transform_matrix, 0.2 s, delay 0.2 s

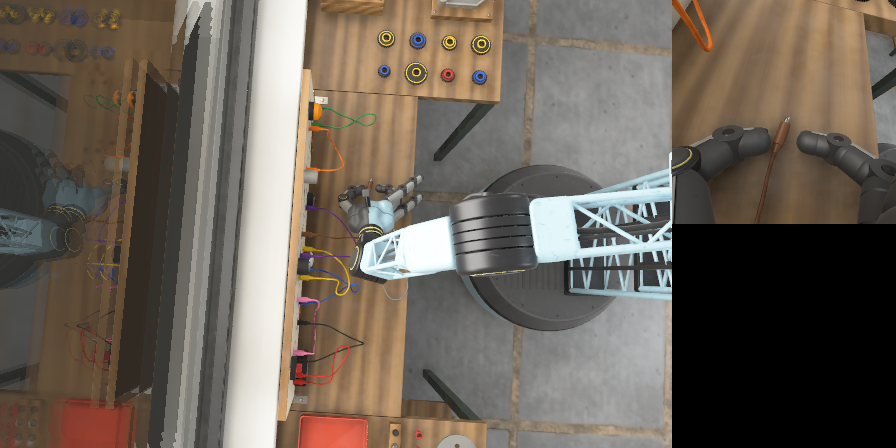R 699 -106 14, -3 -72 -69, -99 -7 11, 23, tips 0 -25 158, 30 125 157, 0 22 160, -30 125 157. Base. Camera 792 120 1467, 0 -9 -100, -100 -3 1
matrix: 0.129 -0.991 -0.026 0.699 -0.687 -0.070 -0.723 -0.106 0.715 0.111 -0.690 0.014; gripper: 0.023; thumb: 0.000 -0.025 0.158; index: 0.030 0.125 0.157; middle: 0.000 0.022 0.160; ring: -0.030 0.125 0.157
base: 0.000 0.000 0.000

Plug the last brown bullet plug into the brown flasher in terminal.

matrix: 0.124 -0.992 -0.019 0.699 -0.686 -0.072 -0.724 -0.107 0.717 0.103 -0.690 0.005; gripper: 0.020; thumb: 0.000 -0.022 0.158; index: 0.030 0.124 0.157; middle: 0.000 0.019 0.160
